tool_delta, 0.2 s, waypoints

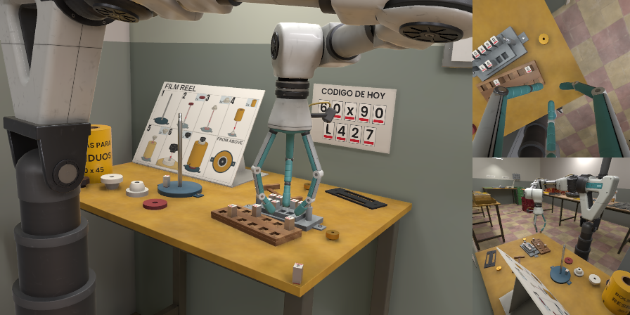R 101 272 785, 0 100 0, -17 0 -99, 41, tips 0 -27 200, 23 14 199, -23 13 200. Base. Camera 1162, 1 23 97, 100 -3 0

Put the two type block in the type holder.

R519578500499500553499t500499500i500500501m501500500 B500500500
